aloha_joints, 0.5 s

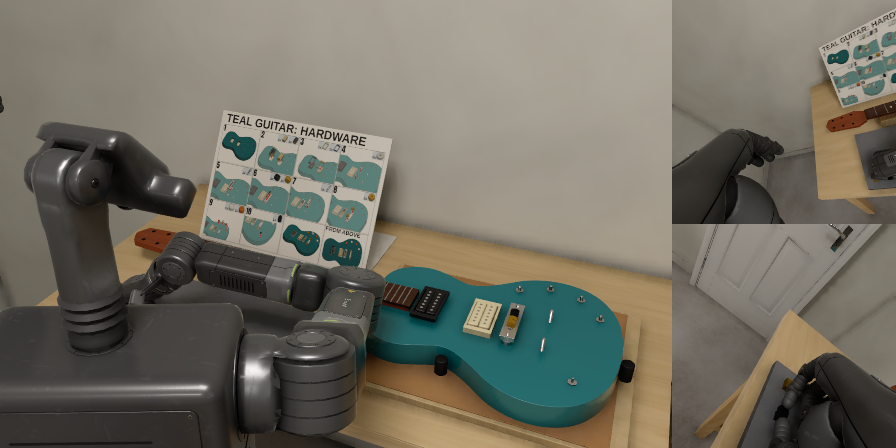R joints 75 12 -79 91 60 -54 13, 472 136 2, 4 9 -99, 41 91 10, 2, tips 17 34 106, 18 58 108, 6 44 65, -10 41 58, -21 41 52. L joints 137 51 -67 94 95 -116 46, 390 271 460, 1 -1 -100, -100 0 -1, 96, tips 15 12 123, 21 -106 124, 4 -106 125, -13 -107 122, -28 -104 102. Torso joints 228. Base. Camera -529 -263 817, 86 2 -51, 1 -100 -2
[2.396, 0.884, -1.166, 1.648, 1.663, -2.019, 0.800, 1.00, 0.015, 0.012, 0.123, 0.021, -0.106, 0.124, 0.004, -0.106, 0.125, -0.013, -0.107, 0.122, -0.028, -0.104, 0.102, 1.304, 0.210, -1.378, 1.596, 1.055, -0.950, 0.227, 0.03, 0.017, 0.034, 0.106, 0.018, 0.058, 0.108, 0.006, 0.044, 0.065, -0.010, 0.041, 0.058, -0.021, 0.041, 0.052, 0.228, 0.000, 0.000, 0.000]

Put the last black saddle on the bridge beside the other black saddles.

[2.396, 0.883, -1.166, 1.648, 1.663, -2.018, 0.801, 1.00, 0.015, 0.012, 0.123, 0.021, -0.106, 0.124, 0.004, -0.106, 0.125, -0.013, -0.107, 0.122, -0.028, -0.104, 0.102, 1.332, 0.209, -1.358, 1.610, 1.077, -0.981, 0.235, 0.00, 0.018, 0.038, 0.104, 0.020, 0.053, 0.105, 0.006, 0.045, 0.063, -0.011, 0.042, 0.056, -0.021, 0.042, 0.050, 0.228, 0.000, 0.000, 0.000]
